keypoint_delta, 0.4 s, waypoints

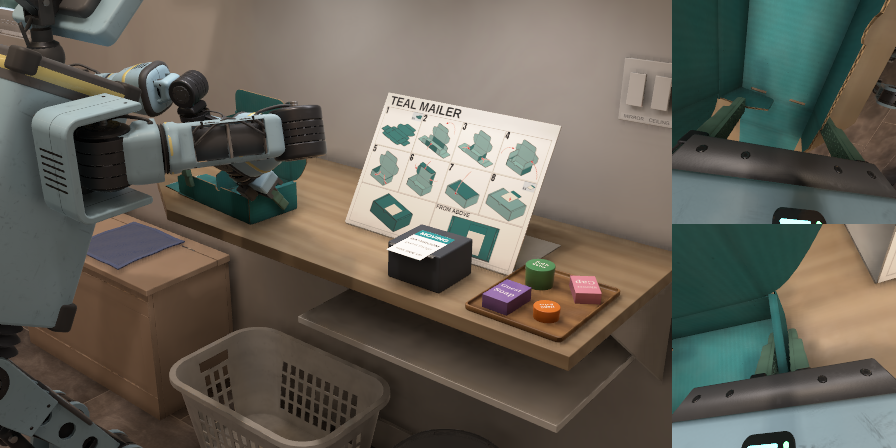R -140 707 1836, 47 75 47, 70 1 -72, 14. L -313 676 1960, 13 99 11, -70 17 -69, 103. Base. Camera 738, -1 38 92, 100 2 0

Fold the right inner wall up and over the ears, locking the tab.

R497500507519500481498499499 L502505502498498500493504493 B500500500
